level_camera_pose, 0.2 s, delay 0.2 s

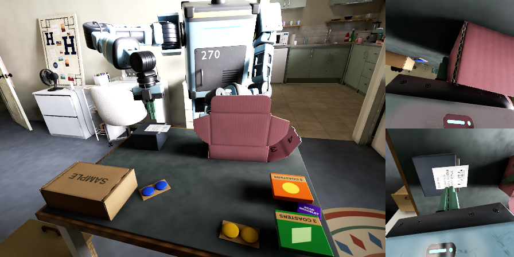R -175 276 718, 4 100 -4, 100 -4 -4, 0. L 45 377 638, -19 68 -71, 98 7 -19, 12. Base. Camera 419, -3 43 90, 100 6 0
R456569430504600496600496496000 L511594410481568429598507481012 B500500500

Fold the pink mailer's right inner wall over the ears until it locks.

R456569429504600496600496496005 L512598410481567428598507481032
